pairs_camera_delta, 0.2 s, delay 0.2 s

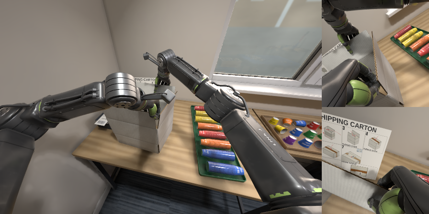R -29 -91 642, -37 82 45, 30 -35 89, 0, tips 17 37 122, 20 49 124, 5 49 125, -12 50 124, -28 50 110. L -20 49 436, 15 77 62, -24 63 -74, 0, tips 17 -54 119, 20 -60 125, 5 -59 123, -12 -60 120, -28 -60 109. Base. Head -5 38. Camera 618, 0 -79 -62

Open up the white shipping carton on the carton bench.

R: position x=-13 y=-5 z=+7 rotation rx=-0.1 ry=+1.2 rz=+0.9 thumb thumb_x=+3 thumb_y=+30 thumb_z=-15 index index_x=-2 index_y=-23 index_z=-13 middle middle_x=+0 middle_y=-8 middle_z=-5 ring ring_x=+0 ring_y=-2 ring_z=-1 little little_x=+1 little_y=-2 little_z=-1 | L: position x=+3 y=+2 z=-3 rotation rx=+0.6 ry=+1.1 rz=+0.7 thumb thumb_x=+3 thumb_y=-21 thumb_z=-14 index index_x=+0 index_y=+21 index_z=-9 middle middle_x=+0 middle_y=+5 middle_z=-2 ring ring_x=+0 ring_y=+2 ring_z=-1 little little_x=+1 little_y=+3 little_z=-1 | base forward=+0 left=+0 turn_left=+0.0 | head pan=-0.1 tilt=+0.0
